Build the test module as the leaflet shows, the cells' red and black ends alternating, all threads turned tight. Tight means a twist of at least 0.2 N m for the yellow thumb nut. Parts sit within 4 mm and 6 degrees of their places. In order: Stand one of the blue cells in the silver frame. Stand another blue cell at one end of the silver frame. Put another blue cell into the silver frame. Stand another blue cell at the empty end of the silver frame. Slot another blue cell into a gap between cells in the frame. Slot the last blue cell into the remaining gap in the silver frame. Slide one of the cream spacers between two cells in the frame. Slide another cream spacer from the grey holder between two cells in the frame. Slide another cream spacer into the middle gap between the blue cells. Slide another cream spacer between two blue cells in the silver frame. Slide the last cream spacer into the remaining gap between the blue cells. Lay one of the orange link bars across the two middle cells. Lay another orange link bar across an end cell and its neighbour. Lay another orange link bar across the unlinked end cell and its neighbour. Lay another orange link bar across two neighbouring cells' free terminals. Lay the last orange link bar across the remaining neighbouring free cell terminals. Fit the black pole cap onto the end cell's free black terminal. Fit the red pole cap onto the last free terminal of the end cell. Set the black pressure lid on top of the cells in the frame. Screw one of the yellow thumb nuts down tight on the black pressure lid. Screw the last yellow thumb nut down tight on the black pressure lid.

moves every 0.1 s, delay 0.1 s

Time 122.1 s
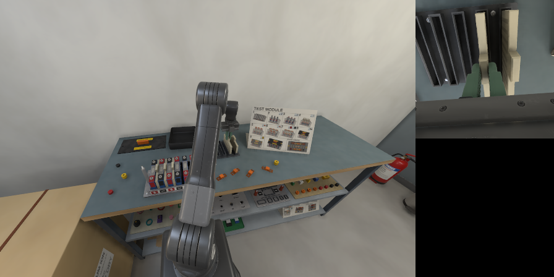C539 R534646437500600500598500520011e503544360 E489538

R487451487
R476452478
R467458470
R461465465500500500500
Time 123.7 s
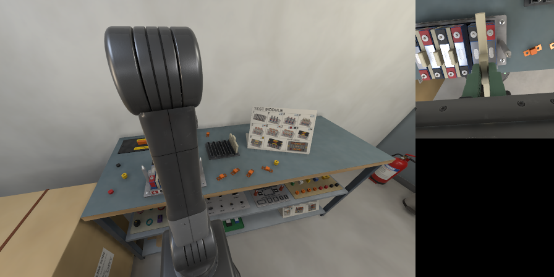C539 R470611380500600501598499520011e484512297 E489538

R486520487
R494513496
R498505499
hold
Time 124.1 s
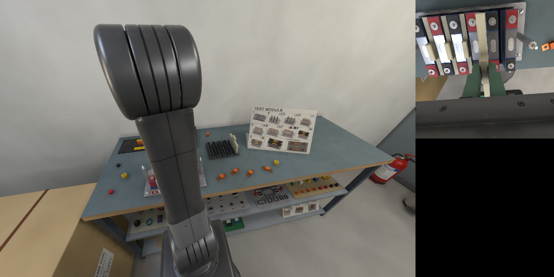C539 R464618375500600500598500520011e483512297 E489538

hold
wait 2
R501499501
R501500501
R501500500
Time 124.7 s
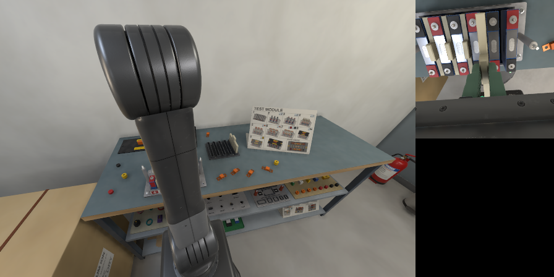C539 R464618375500600500598500520011e483512298 E489538

hold
hold
R501508499
R501516499
R500518499
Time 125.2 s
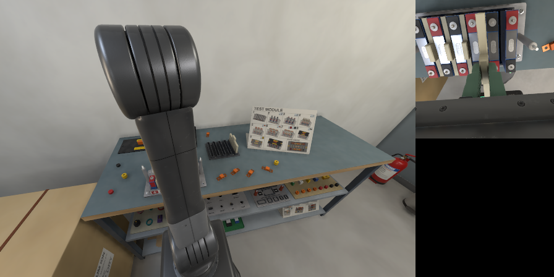C539 R464621375500600500598500520011e482512299 E489538

R500518499
R500524499
R500529500
R500528500
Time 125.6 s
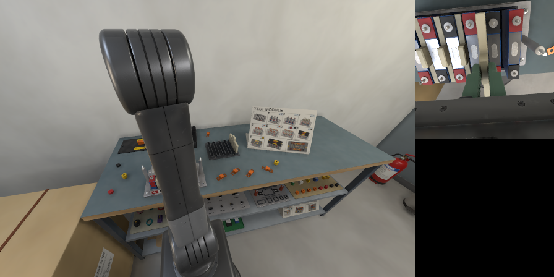C539 R464631375500600500598500520011e479514306 E489538

R500523500
R501518499
R501515499
R500514499
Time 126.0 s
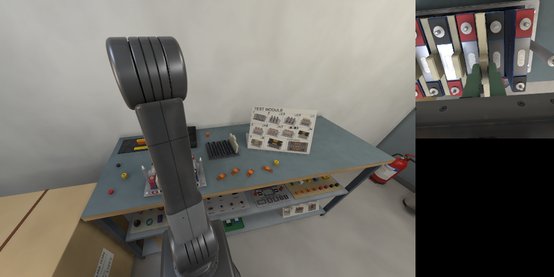C539 R464640375500600500598500520011e476515312 E489538

R500513499
R500508499
hold
hold
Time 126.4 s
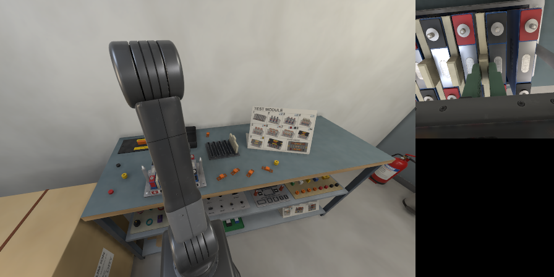C539 R464644375500600500598500520011e475516314 E489538

R500500499
hold
hold
hold
R500500500500500500510
R500500500500500500509
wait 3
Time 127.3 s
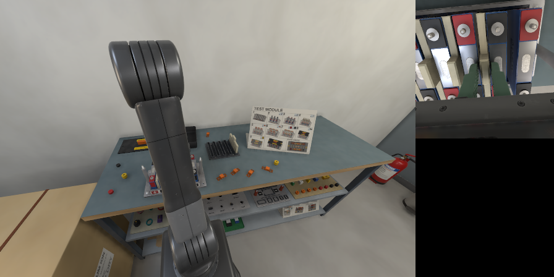C539 R464645375500600500598500520021e475516314 E489538

hold
R501495499
R501486499
R505477502
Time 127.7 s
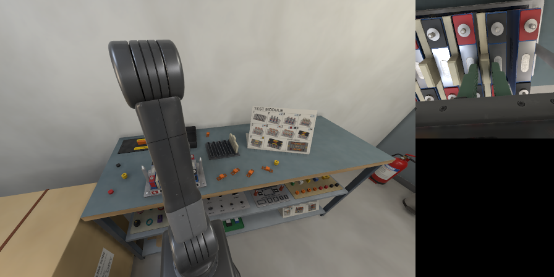C539 R464642374500600500598500520020e476516312 E489538

R515472510
R527473519500500500508
R538479527
R545486533
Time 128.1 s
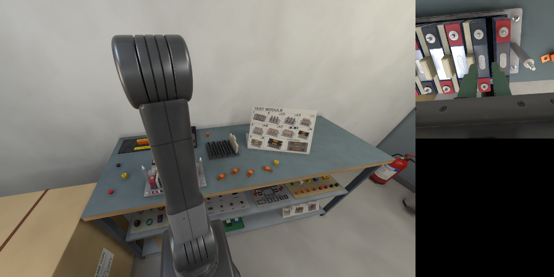C539 R475631383500600500598500521020e481514310 E489538

R548492535
R549495536
R549497535
R549500535
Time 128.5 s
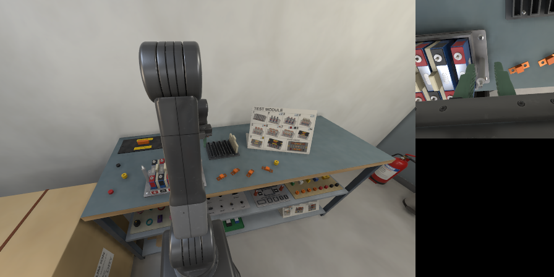C539 R496628398499600500598501520028e486518322 E489538

R549502535
R549503536
R549504535
R548505534
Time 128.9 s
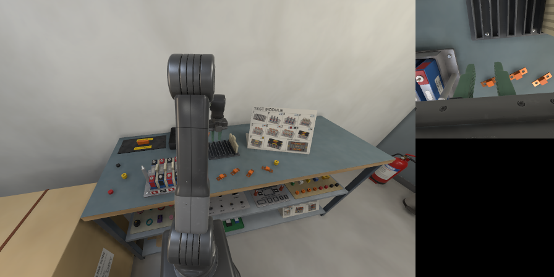C539 R517630414499600500598501521028e494525337 E489538

R548507534
R547508534
R545510533
R539512528
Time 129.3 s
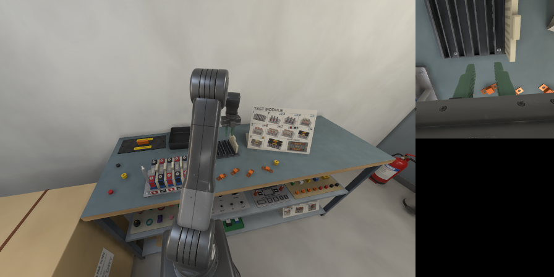C539 R537634429499600500598501521028e504536352 E489538

R528513520
R516510511
R506504504
hold
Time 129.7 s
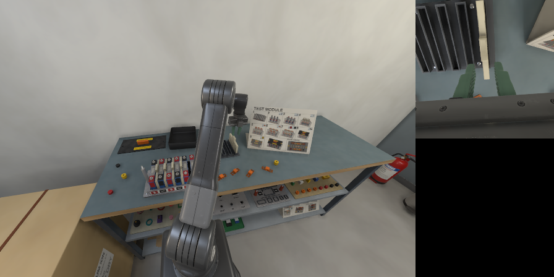C539 R546638435500600500598501520028e509543358 E489538

hold
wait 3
R498498498
hold
hold
